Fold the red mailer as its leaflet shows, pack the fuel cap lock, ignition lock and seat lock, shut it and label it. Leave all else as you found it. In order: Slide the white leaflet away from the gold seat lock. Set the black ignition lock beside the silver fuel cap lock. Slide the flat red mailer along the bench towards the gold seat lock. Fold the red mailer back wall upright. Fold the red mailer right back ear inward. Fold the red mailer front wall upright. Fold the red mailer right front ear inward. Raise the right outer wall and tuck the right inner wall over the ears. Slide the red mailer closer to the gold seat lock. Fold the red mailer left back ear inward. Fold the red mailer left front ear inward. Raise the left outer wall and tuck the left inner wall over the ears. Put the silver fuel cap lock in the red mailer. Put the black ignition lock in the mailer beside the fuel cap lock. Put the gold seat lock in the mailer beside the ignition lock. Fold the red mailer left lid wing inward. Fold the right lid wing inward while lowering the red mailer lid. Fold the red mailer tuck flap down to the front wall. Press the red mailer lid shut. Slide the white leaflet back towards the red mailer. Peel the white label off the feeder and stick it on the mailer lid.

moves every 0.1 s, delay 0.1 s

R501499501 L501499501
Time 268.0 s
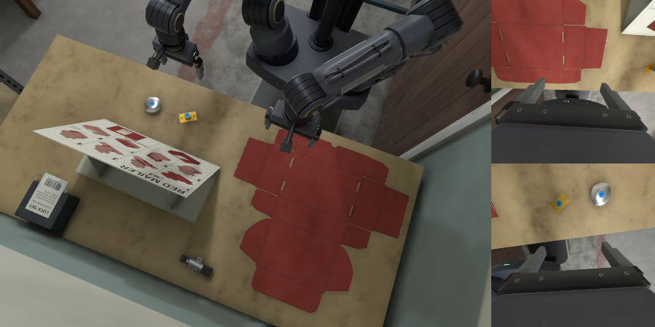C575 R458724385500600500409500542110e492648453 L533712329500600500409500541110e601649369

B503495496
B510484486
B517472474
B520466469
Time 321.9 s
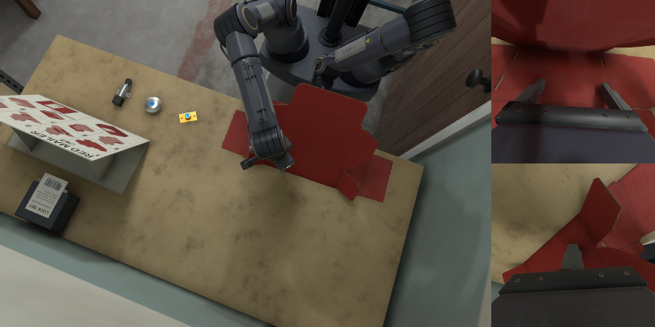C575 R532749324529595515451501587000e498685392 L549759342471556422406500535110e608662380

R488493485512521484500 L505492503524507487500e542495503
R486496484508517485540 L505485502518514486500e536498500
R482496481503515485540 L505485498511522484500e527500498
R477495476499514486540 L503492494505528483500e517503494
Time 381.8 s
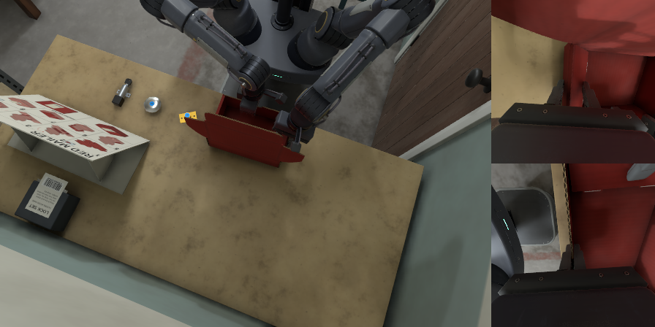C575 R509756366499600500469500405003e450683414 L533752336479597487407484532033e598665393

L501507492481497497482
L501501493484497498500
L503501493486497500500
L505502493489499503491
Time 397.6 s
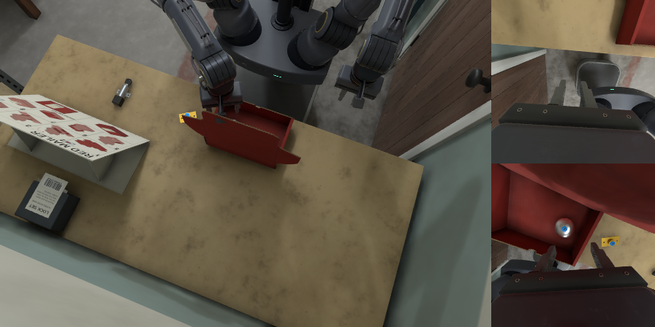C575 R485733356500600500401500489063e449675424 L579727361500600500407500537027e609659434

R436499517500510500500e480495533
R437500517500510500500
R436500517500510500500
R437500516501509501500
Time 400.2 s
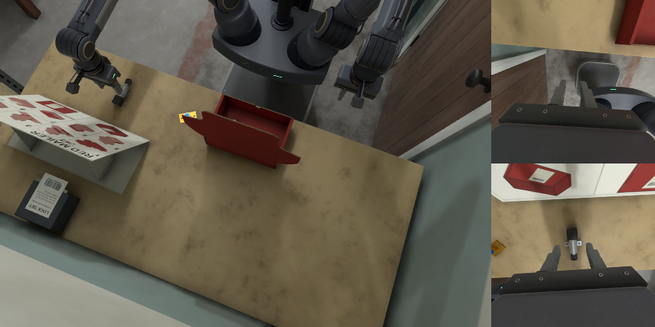C575 R399744377500600500406500535050e427679450 L578727361500600500407500537027e609659434

R501533500
R500526500
R501518500e493507500
R501511501
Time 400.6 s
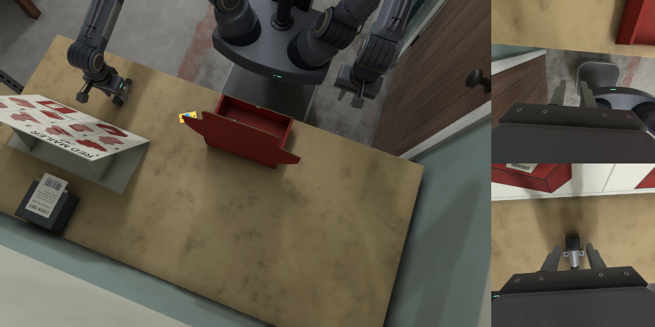C575 R399757377500600500406500535050e425681449 L578727361500600500407500537027e609659434

hold
hold
R501499500500500500460
R501499500500500500460
R500499500500500500460
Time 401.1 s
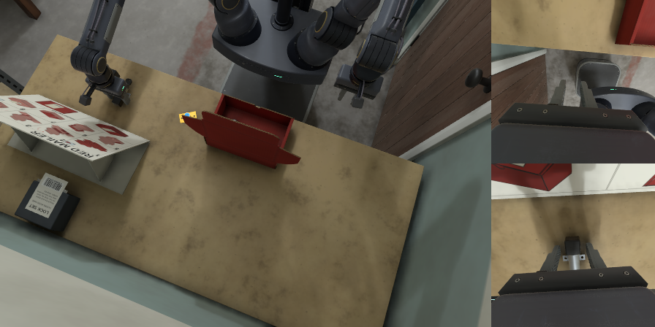C575 R399760377500600500406500535050e424682449 L578727361500600500407500537027e609659434

R500499501
hold
R501499501500500500464
hold
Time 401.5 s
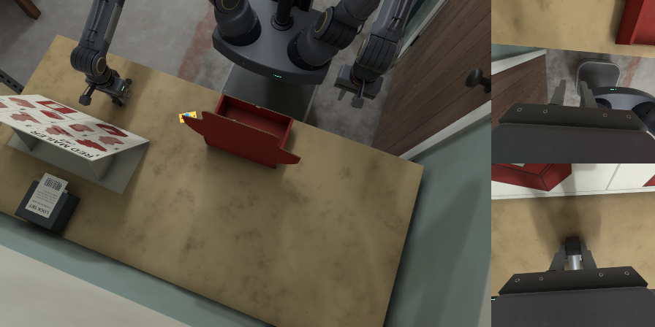C575 R399760377501600500406500535028e424683449 L578727361500600500407500537027e609659434

hold
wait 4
R501490501
R500479501
R500462500
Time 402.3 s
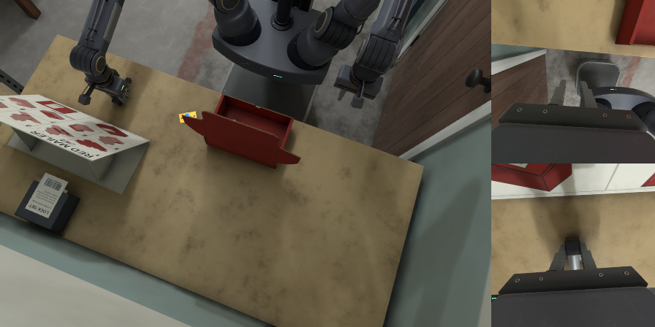C575 R399757377501600500406501535028e424682449 L578727361500600500407500537027e609659434

R502450500
R511446499
R523452497
R541468492499500501500
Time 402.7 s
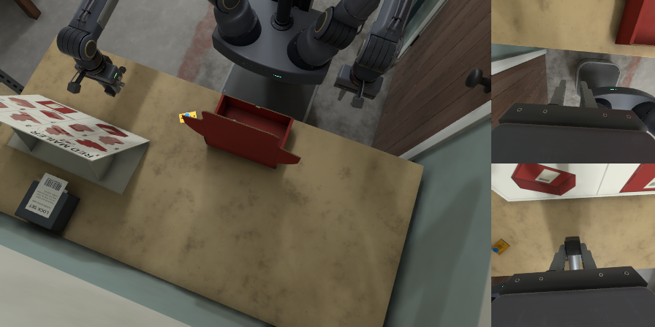C575 R404735376500600500406500535028e430676450 L578727362500600500407500537027e609659434

R556485489
R564496488499500500500e513490501
R565499487499500500500e510493497
R563500486499500500500e510495491
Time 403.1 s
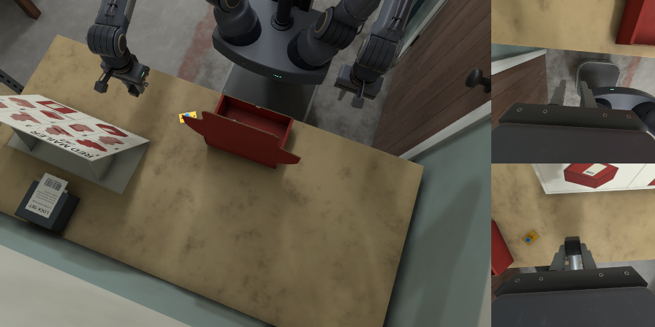C575 R425732372499600499406500535028e435672451 L578727361500600500407500537027e609659434

R563499483499500500500e510497485
R563499481498500500500e510500479
R561499479
R560499478
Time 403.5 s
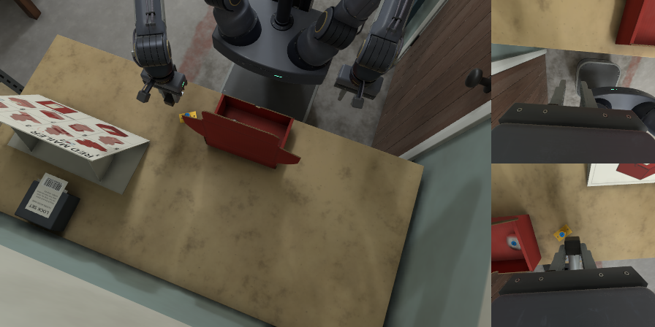C575 R452732364499600497406500535028e440670445 L578727361500600500407500537027e609659433

R560499476499500500500
R560499476498500500500
R560498477
R561498476498499500500e526510462
